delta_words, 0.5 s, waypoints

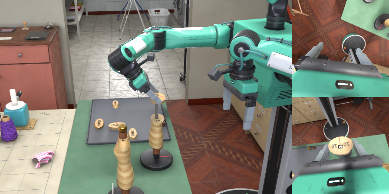R 37 587 1213, 64 77 7, 11 -1 -99, 79. L 256 487 879, 0 100 0, -26 0 97, 110. Base. Camera 1714, 0 44 90, 100 1 0

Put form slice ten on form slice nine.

R down 49 close 17 L right 0 tipaway 0 B500500500
